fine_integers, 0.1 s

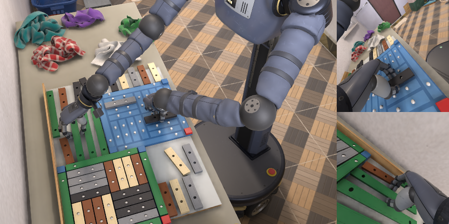R 702 -136 765, 3 0 -100, 96 -28 3, 25, tips 14 25 124, 24 66 126, 6 65 125, -10 40 66, -21 39 60. L 410 -31 777, 0 -3 -100, 29 96 -2, 23, tips 16 -26 124, 24 -64 125, 6 -64 125, -10 -43 56, -22 -42 51. Base. Camera 909 758 1810, -38 -56 -74, -83 56 0
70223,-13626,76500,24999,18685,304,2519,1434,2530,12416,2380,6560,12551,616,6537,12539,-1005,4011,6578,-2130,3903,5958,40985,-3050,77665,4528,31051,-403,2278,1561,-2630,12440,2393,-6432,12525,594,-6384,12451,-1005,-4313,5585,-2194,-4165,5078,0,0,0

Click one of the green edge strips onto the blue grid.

70237,-13627,76283,24997,18677,303,1916,1534,2930,12416,2380,6260,12551,616,6384,12530,-1012,4011,6640,-2106,3907,6015,40999,-3051,77252,4529,31039,-404,912,1661,-2630,12440,2393,-6332,12525,594,-6384,12551,-1017,-4339,5573,-2157,-4166,5071,1,0,1
